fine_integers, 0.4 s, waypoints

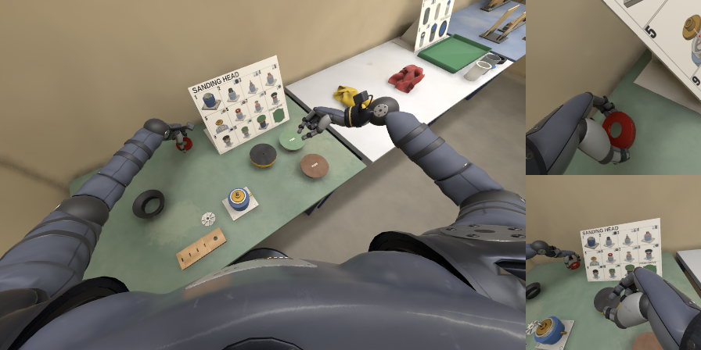R 501 -202 242, -19 71 -68, 97 26 0, 5, tips 16 33 125, 16 62 125, 7 44 75, -10 40 66, -21 39 60. L 681 273 61, 0 1 -100, -100 -8 -1, 63, tips 15 -4 125, 24 -82 125, 7 -82 125, -10 -41 57, -22 -41 51. Base. Camera 116 -9 689, 48 -7 -87, -14 -99 0
50135,-20219,24217,-14718,-19101,-6376,509,1559,3252,12474,1561,6150,12540,659,4372,7452,-965,4010,6577,-2126,3937,5973,68099,27312,6122,-23075,21204,11,6267,1507,-434,12478,2397,-8187,12546,654,-8215,12530,-961,-4145,5690,-2175,-4136,5138,0,0,0

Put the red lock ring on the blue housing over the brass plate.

50070,-20226,24258,-14727,-19111,-6381,524,1561,3234,12477,1569,6162,12593,656,4372,7462,-1001,4089,6524,-2106,3940,5981,60133,22225,9442,-22255,22168,84,4797,1591,-2623,12375,2285,-7058,12450,637,-7086,12329,-1062,-4233,5600,-2143,-4142,5114,8,0,3
